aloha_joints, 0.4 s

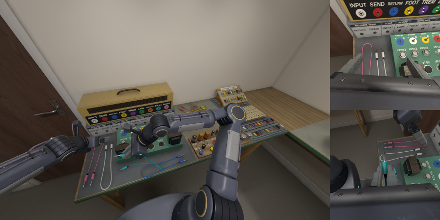R joints 28 55 90 120 -61 48 2, 334 78 253, 5 71 -70, 100 -8 0, 12. L joints 71 27 82 122 -82 34 46, 491 238 209, 66 -13 -74, -20 -98 0, 110. Torso joints 523. Base. Head -16 41. Camera 53 -23 725, 72 -21 -66, -28 -96 0
[1.237, 0.467, 1.431, 2.134, -1.431, 0.593, 0.807, 1.00, 0.495, 0.958, 1.570, 2.091, -1.062, 0.839, 0.027, 0.11, 0.523, 0.000, 0.000, 0.000, -0.283, 0.715]

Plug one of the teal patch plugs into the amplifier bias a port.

[1.237, 0.466, 1.431, 2.133, -1.430, 0.594, 0.807, 1.00, 0.579, 0.848, 1.826, 1.970, -0.884, 0.963, 0.036, 0.00, 0.523, 0.000, 0.000, 0.000, -0.280, 0.715]
